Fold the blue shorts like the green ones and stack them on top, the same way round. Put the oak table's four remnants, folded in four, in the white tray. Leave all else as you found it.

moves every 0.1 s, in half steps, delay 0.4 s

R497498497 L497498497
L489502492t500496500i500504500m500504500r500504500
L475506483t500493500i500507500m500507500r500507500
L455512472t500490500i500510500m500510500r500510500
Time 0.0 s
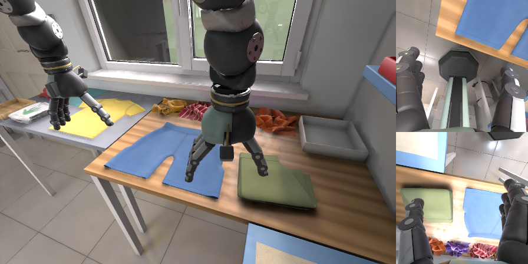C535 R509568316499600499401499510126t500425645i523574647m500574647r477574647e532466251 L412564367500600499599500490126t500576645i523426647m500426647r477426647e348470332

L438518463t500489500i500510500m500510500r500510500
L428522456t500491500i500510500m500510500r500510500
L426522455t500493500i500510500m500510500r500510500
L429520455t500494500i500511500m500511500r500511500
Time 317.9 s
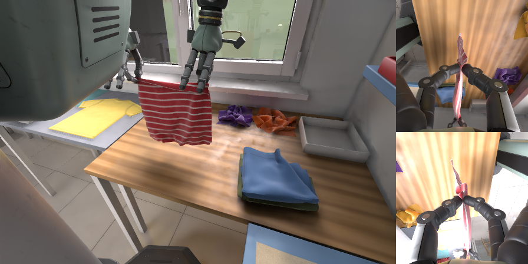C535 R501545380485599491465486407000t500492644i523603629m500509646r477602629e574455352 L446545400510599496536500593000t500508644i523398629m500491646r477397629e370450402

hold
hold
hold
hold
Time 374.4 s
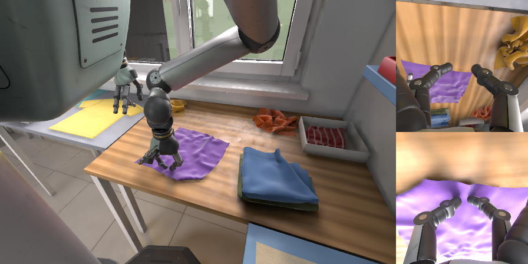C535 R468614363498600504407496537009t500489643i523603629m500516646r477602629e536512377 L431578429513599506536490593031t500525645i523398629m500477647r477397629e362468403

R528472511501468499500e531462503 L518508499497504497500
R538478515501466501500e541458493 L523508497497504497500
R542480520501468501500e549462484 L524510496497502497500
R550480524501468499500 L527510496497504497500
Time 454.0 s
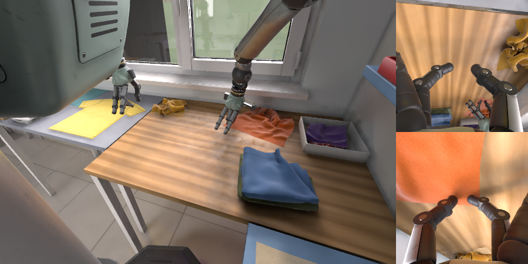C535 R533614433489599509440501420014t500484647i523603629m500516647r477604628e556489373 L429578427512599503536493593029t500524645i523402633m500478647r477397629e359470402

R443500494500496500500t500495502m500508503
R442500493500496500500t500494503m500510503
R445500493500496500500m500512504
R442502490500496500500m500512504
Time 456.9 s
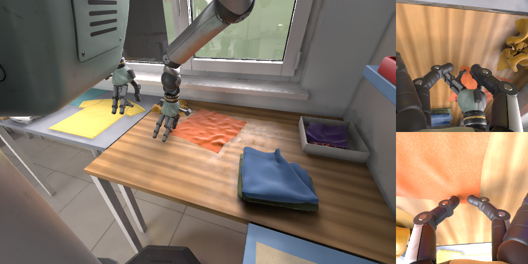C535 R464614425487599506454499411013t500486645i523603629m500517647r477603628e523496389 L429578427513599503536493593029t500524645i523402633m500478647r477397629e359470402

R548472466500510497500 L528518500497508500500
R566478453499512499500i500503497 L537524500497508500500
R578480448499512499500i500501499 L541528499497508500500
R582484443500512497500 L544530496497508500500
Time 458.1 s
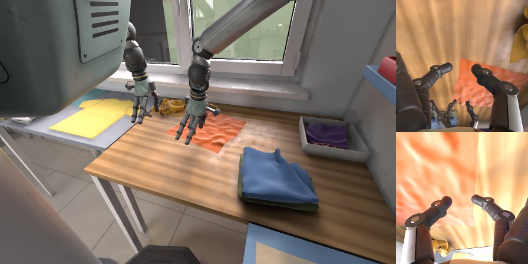C535 R495603404492599507442501418032t500474645i523603629m500523647r477603629e556485375 L447592427513599496547497588031t500525645i523402633m500477647r477397629e380481405

R528508474 L525524494499502499500
R514504486 L511514497
hold
hold
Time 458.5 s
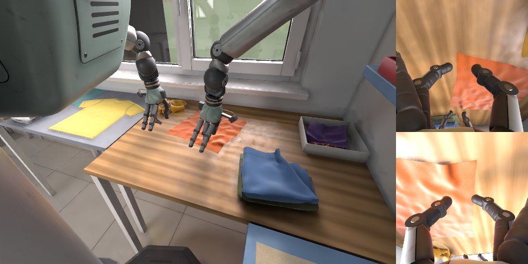C535 R508605394492599507442501419032t500474645i523603629m500523647r477603629e566484364 L457602426512599494551499586031t500525645i523402633m500477647r477397629e393488403

L497496497
hold
hold
hold
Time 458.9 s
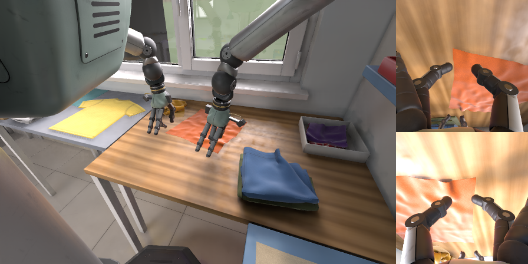C535 R513606391492599507442501418032t500474645i523603629m500523647r477603629e569485360 L461605425512599493552500585031t500525645i523402633m500477647r477397629e397491402

hold
R499498499
hold
hold
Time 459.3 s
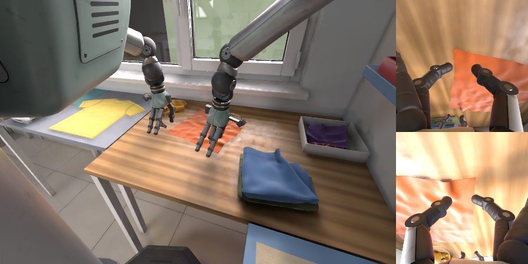C535 R513606391492599507442501418032t500474645i523603629m500523647r477603629e569485360 L461605425512599493552499585031t500525645i523402633m500477647r477397629e397491402

R503508497 L503508500
R504516496 L510520501
R504524496 L513528501
R503528497499500501500 L511530500
R500526497 L506526500500500500500
R497520497 L500520497
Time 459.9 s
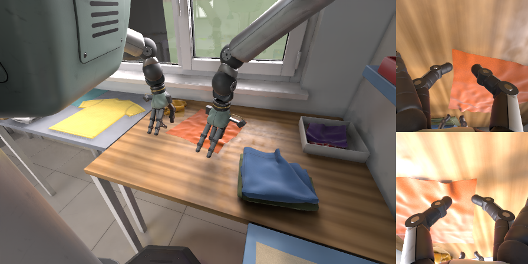C535 R513608391492599507442501418032t500474645i523603629m500523647r477603629e569485360 L462606425512599493552499585031t500525645i523402633m500477647r477397629e398491401

R499512499 L499512499
R499508499 L496508499
hold
Rt500501500
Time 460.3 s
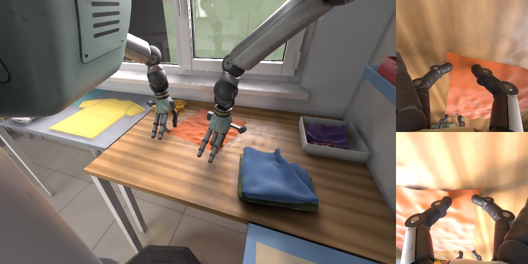C535 R514614390491599506442500418032t500474645i523603629m500523647r477603629e568489361 L464613426512599493552500585031t500525645i523402633m500477647r477397629e404497398

Rm500501501
hold
Rt500509500m500491501
Rt500518499m500488499 Lt500501500
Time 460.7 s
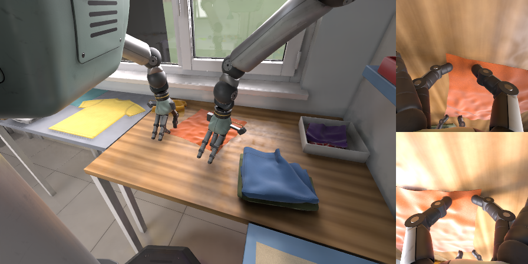C535 R514614390491599506442500418031t500474645i523603629m500523646r477603629e568489361 L464614426512599493552499585031t500525645i523402633m500477646r477397629e404497398

Rt500518498m500488498 Lm500499501
Rm500487497
Rm500487496
hold
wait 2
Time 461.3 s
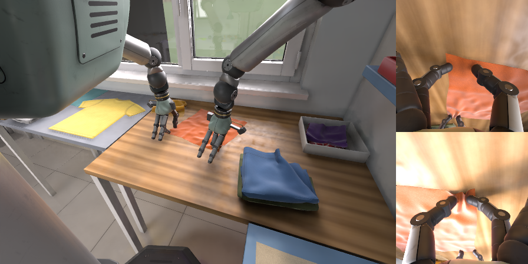C535 R514614391492599507442501419007t500487644i523603629m500512645r477603629e568489361 L464614426512599493552500585031t500525645i523402633m500477646r477397629e404497398

hold
Lt500501501
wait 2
Lt500482499i500494495m500511500
Lt500481498m500513498
L497506497i500494494
Li500497497
Li500497497
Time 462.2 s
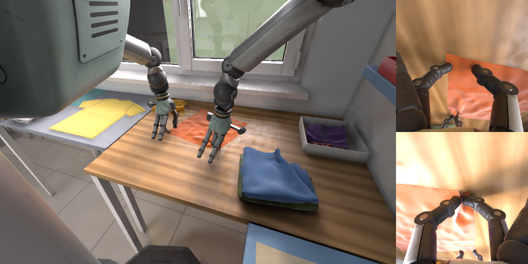C535 R514614391492599507442501419000t500489644i523603629m500507644r477603629e568489361 L464614426512599493552500585031t500525645i523402633m500477646r477397629e404497398

hold
hold
hold
hold
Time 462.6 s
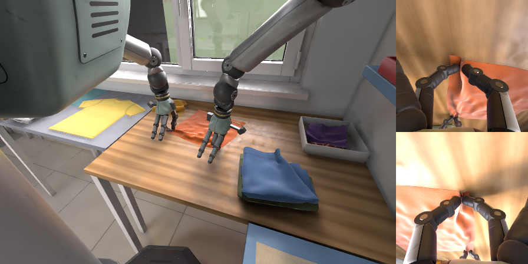C535 R514614391492599507442501419000t500489644i523603629m500507644r477603629e568489361 L464614426512599493552499585002t500508643i523398630m500489645r477397629e404497398

R499504493 L496500496
R499500493 L496498496
R499496493 L497492497t500496499
R499490493t500505499 L497486497t500493498
R497482494t500508498 L494482494
R494478492 L493478490
R490476490t500507498m500493497 L491476486
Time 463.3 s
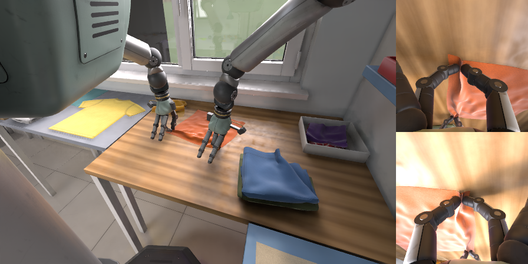C535 R514614391492599507442501418000t500489644i523603629m500507644r477603629e568489361 L464614426512599493552500585000t500507643i523397629m500489645r477397629e404497398

R489476489 L489474483
R491478489 L489478483e486480509
R493482490 L490482487
R496490493
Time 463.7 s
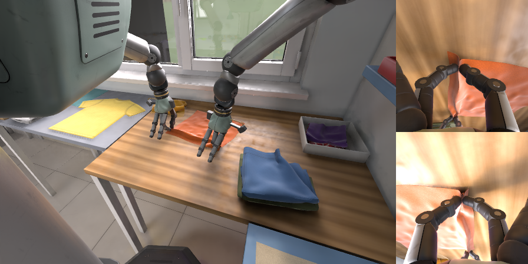C535 R514611390491599506442500418000t500490645i523603629m500508645r477603629e569488360 L464611425512599493552500585000t500504643i523397629m500487645r477397629e402495399

L497496497
hold
hold
hold
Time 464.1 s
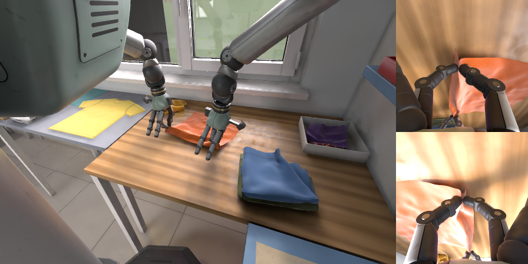C535 R512607388492599506442500419000t500491645i523603629m500509645r477603629e570486359 L462606422512599493552500585000t500504643i523397629m500486645r477397629e397491401

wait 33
R491492492 L491494489
R484486482 L483486477
R477476472 L472476466
R472470466 L466470458
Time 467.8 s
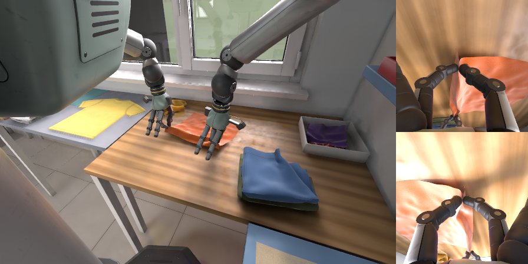C535 R512607387491599506442500418000t500491645i523603629m500509645r477603629e570486359 L462606422512599493552500585000t500504643i523397629m500486645r477397629e397491402

R470468462 L466468455
R472466463500498500500 L467466456
R473462465499496501500 L470460456499500501500
R474458463496494501500e497482508 L472456458500498503500
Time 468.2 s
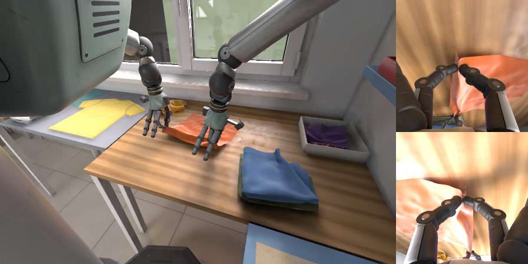C535 R509604384491599506442500418000t500491645i523603629m500509645r477603629e571485358 L459603418512599493552500585000t500504643i523397629m500486645r477397629e392488403

R476462465496494501500e497484508 L472458460
R479468468496494501500e496488507 L476466465501500501500
R483478475e494492508 L482476473
R489488483 L490488482
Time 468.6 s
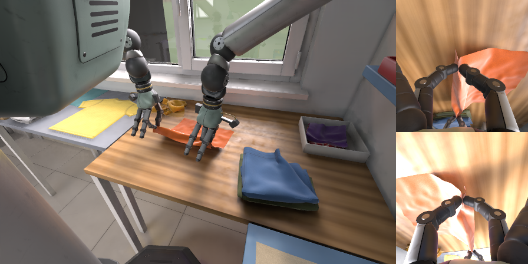C535 R503596376491599506443499418000t500491645i523603629m500509645r477603629e571483358 L452596409512599493552500585000t500504643i523397629m500486645r477397629e381483404

R494494492 L494494492
hold
hold
L499500499
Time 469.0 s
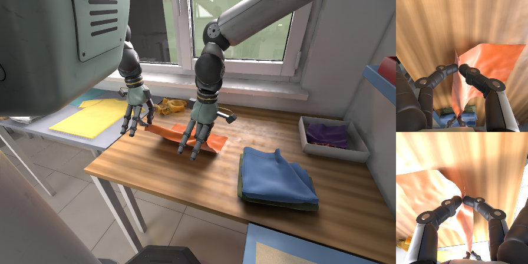C535 R499590370489599503446497416000t500491645i523603629m500509645r477603629e571480359 L447588401511599494551499586000t500504643i523397629m500486645r477397629e375479405

hold
hold
hold
hold
hold
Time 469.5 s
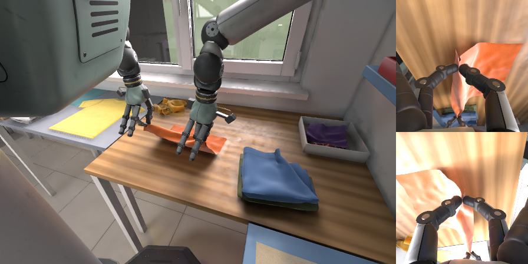C535 R498589369489599503447496416000t500491645i523603629m500509645r477603629e571480359 L446588401511599494551500586000t500504643i523397629m500486645r477397629e375479405

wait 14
L500498500
R506500506501498499500 L506498506
R514500514 L513498513499498499500
R521500524504498499500 L521502524497498497500
R527502532504496499500 L527504532499500496500
R528506534503496497500 L526506534
R526510534 L523512537500500497500
R521524535 L523524537
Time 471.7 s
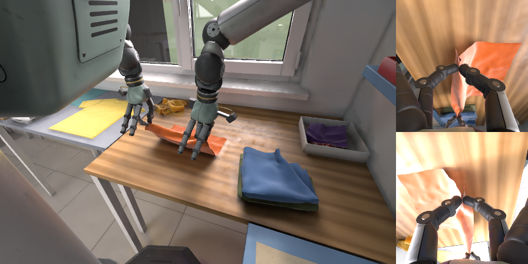C535 R500589371490599503447497415000t500491645i523603629m500509645r477603629e571480359 L448588402511599494551500586000t500504643i523397629m500486645r477397629e376479405

R520536537 L518536535
R520540537 L518542535
R518540535 L520540537
R518538532 L520538534
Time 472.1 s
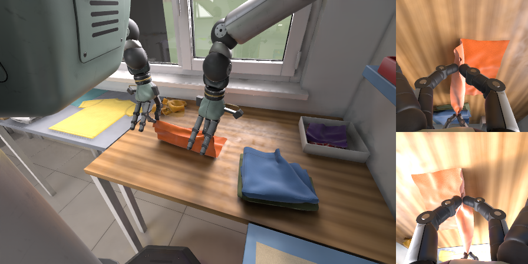C535 R506591378491599505449500414000t500491645i523603629m500509645r477603629e573479356 L454590410513599492551500586000t500504643i523397629m500486645r477397629e381481405

R518538532e487512516 L518540532
R517534531e487510516 L517536531
R516530527e487514513 L516532527
R511528520e489514511 L511528523
